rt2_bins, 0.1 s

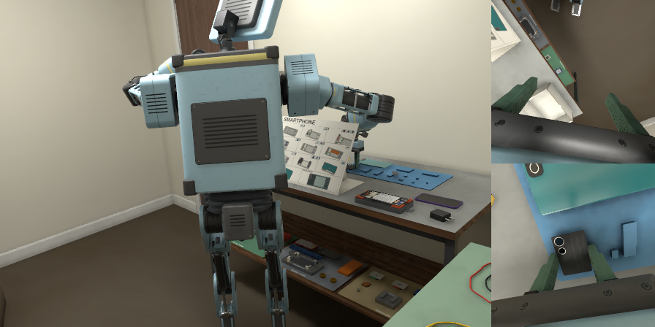R 412 -496 22, 1 0 -100, -73 -68 -1, 47. L 400 163 364, 0 0 -100, 0 100 0, 110. Base. Camera -1405 -126 613, 96 7 -29, 4 -100 -9

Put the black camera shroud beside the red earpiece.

0 127 127 134 128 128 128 154 128 128 128 128 128 128 0 128 128 128
